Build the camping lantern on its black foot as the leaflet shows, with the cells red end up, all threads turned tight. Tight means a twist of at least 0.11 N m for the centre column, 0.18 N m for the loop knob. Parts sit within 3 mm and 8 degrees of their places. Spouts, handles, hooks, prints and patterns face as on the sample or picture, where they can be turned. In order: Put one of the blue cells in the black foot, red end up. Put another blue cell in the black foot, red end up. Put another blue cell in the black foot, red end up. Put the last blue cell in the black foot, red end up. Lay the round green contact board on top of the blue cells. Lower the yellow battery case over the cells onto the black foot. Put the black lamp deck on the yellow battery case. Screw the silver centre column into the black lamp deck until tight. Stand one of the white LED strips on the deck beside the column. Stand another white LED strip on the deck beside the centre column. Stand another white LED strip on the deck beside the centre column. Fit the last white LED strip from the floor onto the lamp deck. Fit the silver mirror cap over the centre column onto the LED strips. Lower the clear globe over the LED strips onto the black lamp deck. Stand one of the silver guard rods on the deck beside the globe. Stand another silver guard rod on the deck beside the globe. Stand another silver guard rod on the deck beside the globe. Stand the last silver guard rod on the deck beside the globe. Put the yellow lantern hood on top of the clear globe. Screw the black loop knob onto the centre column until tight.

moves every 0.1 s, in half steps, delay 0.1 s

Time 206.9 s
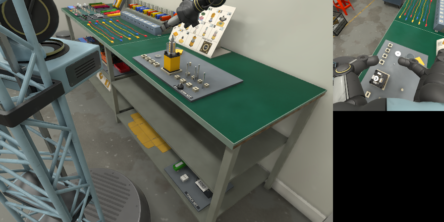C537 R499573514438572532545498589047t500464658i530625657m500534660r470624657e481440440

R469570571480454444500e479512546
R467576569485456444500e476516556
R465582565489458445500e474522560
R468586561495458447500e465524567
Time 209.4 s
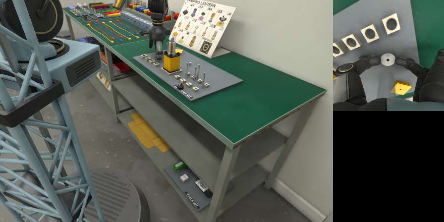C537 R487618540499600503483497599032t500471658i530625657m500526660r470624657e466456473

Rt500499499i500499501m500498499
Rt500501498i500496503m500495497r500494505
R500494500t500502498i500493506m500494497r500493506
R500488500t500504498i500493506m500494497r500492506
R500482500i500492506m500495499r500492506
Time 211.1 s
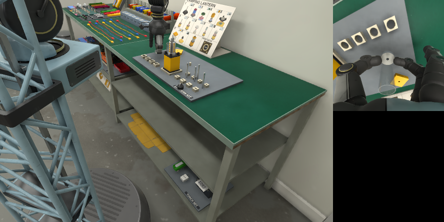C537 R487607540499600503484497599028t500471658i530598675m500522660r470597676e463449467

R513414469500520500500
R519410456500526500500i500497501r500498501
R522412444500532500500
R526418438500536500500
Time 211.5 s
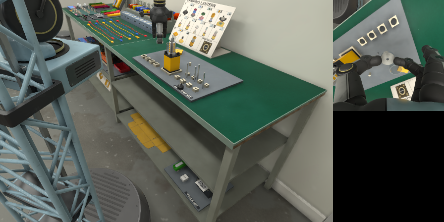C537 R491589531500600504502496600028t500471658i530594677m500522660r470595676e458436456

R529424431498542502500
R532430425498544502500
R534436421498548500500
R534442419500548500500
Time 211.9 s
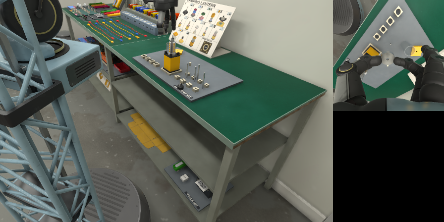C537 R497574516501600504532496594028t500471658i530594677m500522660r470595677e452425443

R534456419498548500500
R534470423498546502500
R526486436498538502500
R519500450498528500500
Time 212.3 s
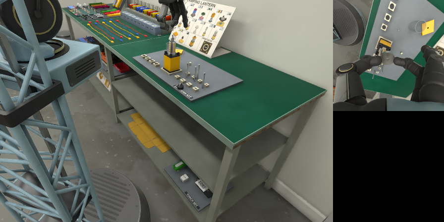C537 R504567501502600503561496579028t500471658i530594677m500522660r470595677e449419434

R513512467498518500500
R508516483500512500500
R505512492
hold
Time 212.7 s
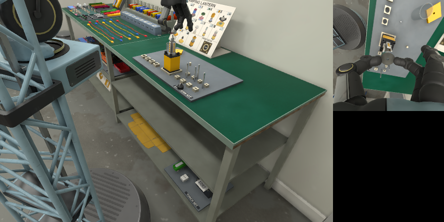C537 R506570496502600503568497573028t500471658i530594677m500522660r470595677e449419433

hold
R500502500498500500500
R500506500
R500508500
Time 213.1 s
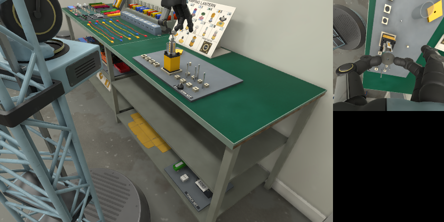C537 R506570496502600502568497573028t500471658i530594677m500522660r470595677e449419434

R500508500
R500508500
R500508500
hold
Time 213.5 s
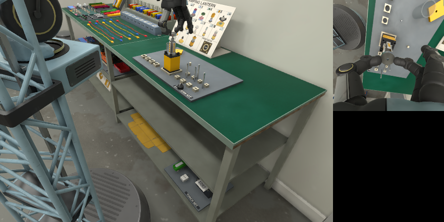C537 R506572496502600502568497573028t500471658i530594677m500522660r470595677e450420435

hold
hold
R500506500
R500514500
R500518500
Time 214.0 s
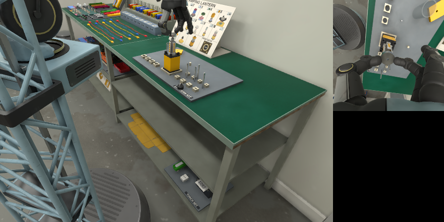C537 R506573496502600502568497573028t500471658i530594677m500522660r470595677e451421436

R500516502
R500516502
R500516500
hold
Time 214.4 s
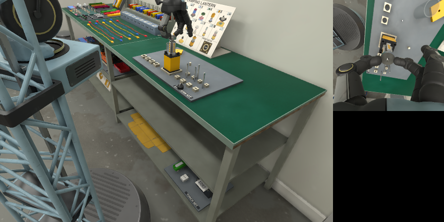C537 R506577496502600502568497573028t500471658i530594677m500522660r470595677e452422438

hold
R500502500
hold
Rt500503499m500495498
Rt500501500m500498500
Rt500499500m500501500
hold
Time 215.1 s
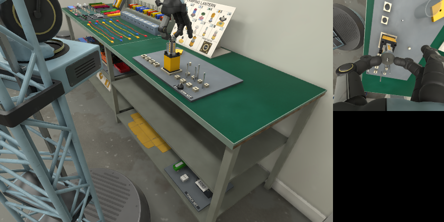C537 R506577496502600502568497573028t500471658i530594677m500523660r470595677e452422438

Rt500498500m500502500
hold
Rt500496500m500504500
Rt500494500i500510495m500508500r500510495
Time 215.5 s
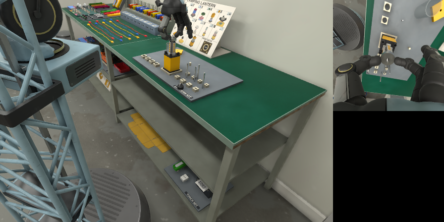C537 R506578496502600502568497573032t500469658i530594677m500525660r470595677e452422438

Rt500491504i500519490m500511502r500517491
Rt500490509i500523486m500512507r500521487
Rt500494506i500518488m500509507r500519487
Rt500497504i500513490
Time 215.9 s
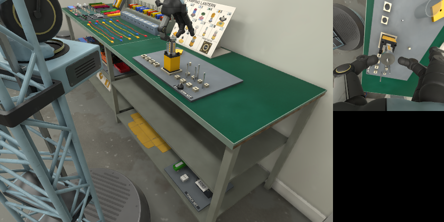C537 R506578496502600502568497573055t500459664i530616664m500538666r470615665e452422438

Ri500508493r500509493
Ri500505496
Rr500503497
hold
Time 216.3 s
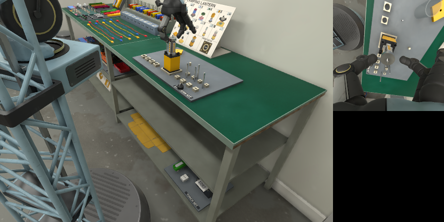C537 R506578496502600502568497573058t500459666i530625657m500540667r470623659e452422438

Rt500500499
R500498500r500504497
R500496500
R500486502r500503497
R499474508r500501499
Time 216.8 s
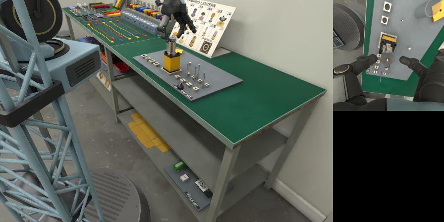C537 R506577496502600502568497573057t500459665i530624657m500540667r470624657e452422437

R498466522500498500500
R498466540
R500480564500496500500
R499496586500496500500
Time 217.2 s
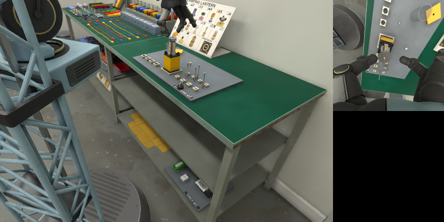C537 R506570502502600502568497574057t500459665i530624657m500540667r470625657e450422438

R498522602500494500500
R499540612500494500500
R499558610500494500500
R500566604502494500500
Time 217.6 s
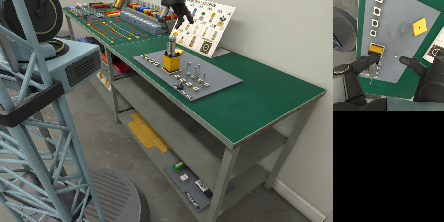C537 R505575523502600502565498576057t500459665i530624657m500540667r470625657e454432453

R497570588
R499568570502496498500
R499562548
R499552528
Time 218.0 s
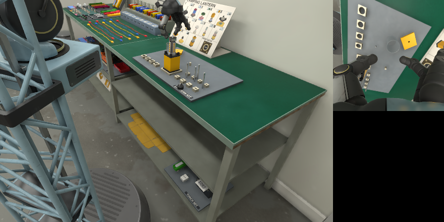C537 R505589540501600501562498578057t500459665i530624657m500540667r470625657e458445467

R501540512
R500530504
R498524502
R500520500
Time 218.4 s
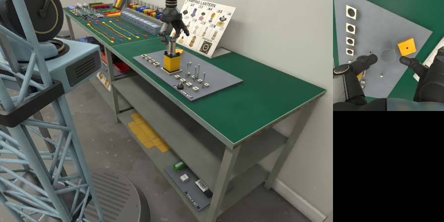C537 R505598543502600502562497578057t500459665i530624657m500540667r470625657e459449470

R500520500
R500522500
R500522500
R500518500
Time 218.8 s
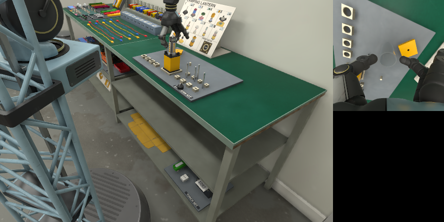C537 R505602543502600502562497578057t500459665i530624657m500540667r470625657e460451472

R500510500
hold
hold
R500500498t500501497m500498497
